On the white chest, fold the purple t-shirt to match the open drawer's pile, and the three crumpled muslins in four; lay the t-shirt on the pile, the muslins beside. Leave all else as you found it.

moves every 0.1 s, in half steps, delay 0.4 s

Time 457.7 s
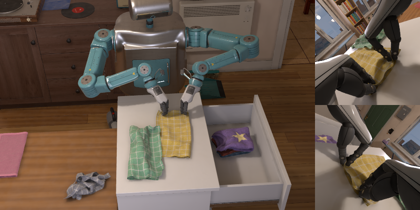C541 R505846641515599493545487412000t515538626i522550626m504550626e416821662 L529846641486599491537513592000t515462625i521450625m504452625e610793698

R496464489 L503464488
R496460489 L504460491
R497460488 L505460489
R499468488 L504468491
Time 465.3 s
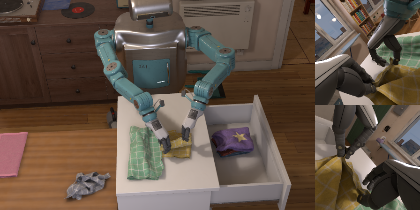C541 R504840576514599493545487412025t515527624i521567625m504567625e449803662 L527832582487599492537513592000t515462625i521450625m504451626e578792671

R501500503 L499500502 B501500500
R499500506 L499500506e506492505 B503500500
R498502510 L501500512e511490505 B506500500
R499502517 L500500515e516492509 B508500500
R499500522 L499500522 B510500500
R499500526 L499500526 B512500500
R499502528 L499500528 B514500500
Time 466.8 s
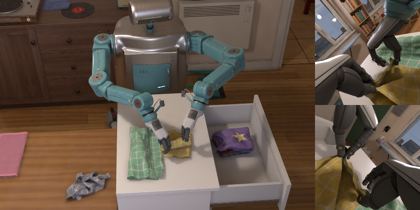C541 R504840576514599493545487412025t515527624i521566625m504567625e432808648 L527832582487599491537513592000t515462625i521450625m504451626e587789665

hold
hold
hold
R498500479t500499500i500502500m500501500
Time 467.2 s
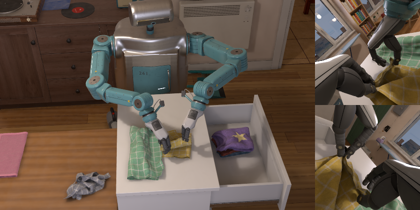C541 R504841576514599493545487412025t515527624i521566625m504567625e429809645 L527832582487599492537513592000t515462625i521450625m504451626e590788663

R496498461t500498500i500503500m500503500
R490490458
R483478469
R473450486
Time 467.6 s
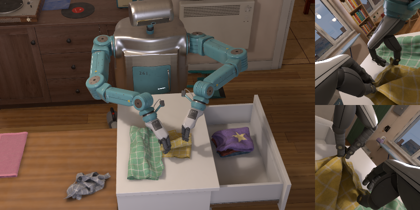C541 R504840576514599493545487412025t515527624i521566625m504567625e429809645 L527832582487599492537513592000t515462625i521450625m504451626e590788663

R469430501
R471430511498502499500
R478448521496506500500
R486468537491512500500
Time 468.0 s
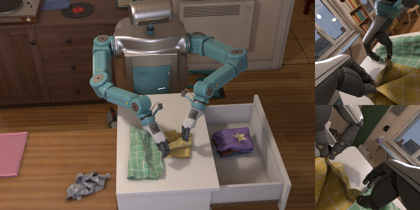C541 R502837568514599493545487412029t515525624i521569625m504570625e434807644 L527832582487599492537513592000t515462625i521450625m504451626e590788663

R490484557488518501500e442498503
R493492576486520502500
R494494587486520502500
R494496592486520502500
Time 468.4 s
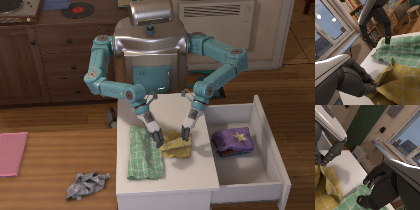C541 R496824571514599490542485411029t515525624i521569625m504570625e428801644 L527832582486599492537513592000t515462625i521450625m504451626e590788663

R495498590486520502500
R502500580486522502500
R507504569487524501500e519492497
R518508563488526501500
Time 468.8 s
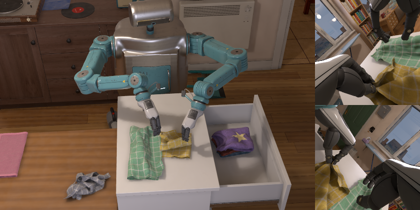C541 R495822585511597479531477408029t515525624i521569625m504570625e417802645 L527832582486599492537513592000t515462625i521450625m504451626e590788663

R530512561488528501500
R544520559488530501500e586484494
R554526555487530501500e598468500
R560530551487530501500e610464509
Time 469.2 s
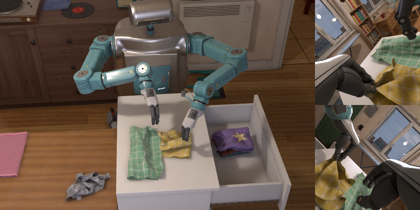C541 R494822602505594466514465407029t515525624i521569625m504570625e415802645 L527832582486599492537513592000t515462625i521450625m504451626e590788663

R564532548487528501500e616468519
R557528539488522501500e601466525
R543522526493516501500e578468526
R523510512496510500500e543480517
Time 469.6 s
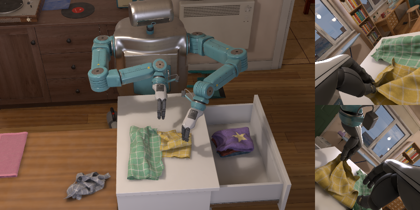C541 R504827614497590457494457410029t515525624i521569625m504570625e432798644 L527832582487599492537513592000t515462625i521450625m504451626e590788663

hold
hold
hold
hold
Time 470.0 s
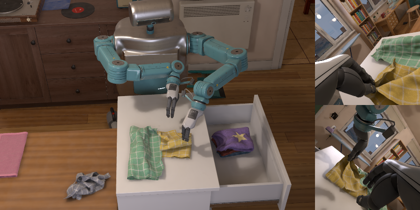C541 R514832621489587451482450415029t515525624i521569625m504570625e453791649 L527832582487599492537513592000t515462625i521450625m504451626e590788663

R501502498503500499500
R502502490506498496500
R503500479511498494500
R505502469519498491500
R507508464524498486500
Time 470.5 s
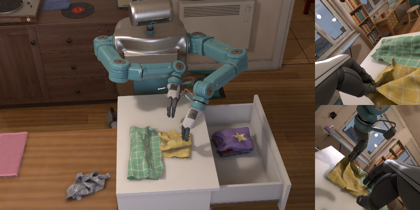C541 R514832621489586451481450416029t515525624i521569625m504570625e454791650 L527832582487599492537513592000t515462625i521450625m504451626e590788663

R506514463526498485500
R504518467526496485500
R502522470526496485500
R502526477526496485500
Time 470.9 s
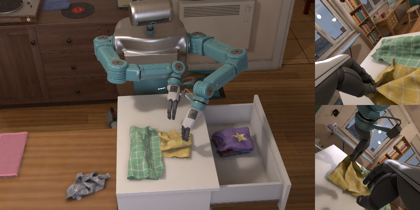C541 R515832618493591458480458412029t515525624i521569625m504570625e452791649 L527832582487599492537513592000t515462625i521450625m504451626e590788663

R501532483520498489500e483518495
R500534489512498492500e491516496
R501534494
R500530496
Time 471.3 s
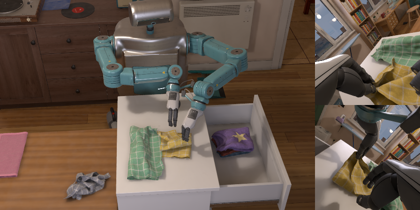C541 R516836612502597474479475406029t515525624i521569625m504570625e447795647 L527832582487599492537513592000t515462625i521450625m504451626e590788663

R498518499
hold
R500500500
hold
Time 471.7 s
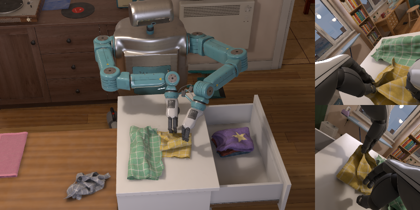C541 R517843609509599487479489403029t515525624i521569625m504570625e444799646 L527832582487599492537513592000t515462625i521450625m504451626e590788663

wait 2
R500498500495502502500
R499498502487502505500
R499498502477502507500
R497498501472502509500
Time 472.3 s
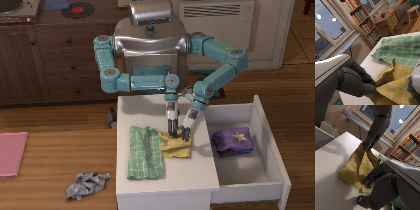C541 R517846609509599487479489403029t515525624i521569625m504570625e444801646 L527832582487599492537513592000t515462625i521450625m504451626e590788663

R497498501469504510500
R499498502471502511500e520516504
R498500499476502509500t500499500
R498502499482502507500e512520503
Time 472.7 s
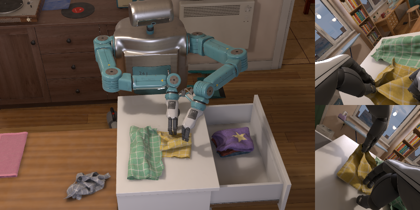C541 R516845608505597475478477405029t515525624i521569625m504570625e446800646 L527832582487599492537513592000t515462625i521450625m504451626e590788663

R500502500t500499500
hold
hold
R498502499500500500500t500498500
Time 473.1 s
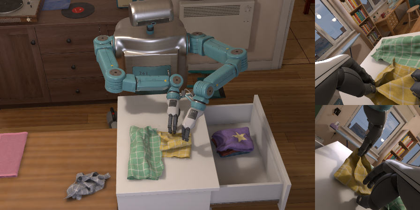C541 R516844608498590457479458412029t515525624i521569625m504570625e449802647 L527832582487599492537513592000t515462625i521450625m504451626e590788663

R499502497
R499502493e500510500
R500502491t500498501e496516500
R497502488e496518500
R496500485e496512498
R497498483
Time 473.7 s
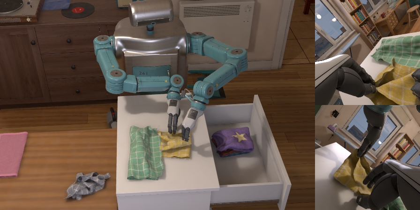C541 R516844608497589454479455413030t515525624i521569625m504570625e450804647 L527832582487599492537513592000t515462625i521450625m504451626e590788663

R498496484
R498492486
R498492490t499500500
R498494490t500501499
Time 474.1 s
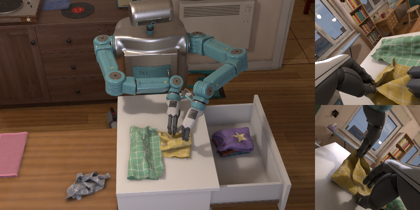C541 R515844606497589455479455413030t516524625i521569625m504570625e449806647 L527832582487599492537513592000t515462625i521450625m504451626e590788663

hold
hold
hold
R501500503t500502500i500498500m500498500
